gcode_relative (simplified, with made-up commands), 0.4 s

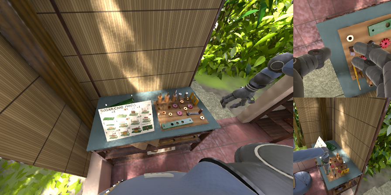R 456 -734 289, 9 11 -99, 37 92 14, 39, tips 0 -31 176, 15 30 178, -15 30 178. Base. Head -13 46. Camera 131 -29 870, 68 -15 -72, -22 -98 -1

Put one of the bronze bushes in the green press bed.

G91 G1 X7.3 Y13.3 Z-25.1 A0.9 B0.8 C1.8 S39.6
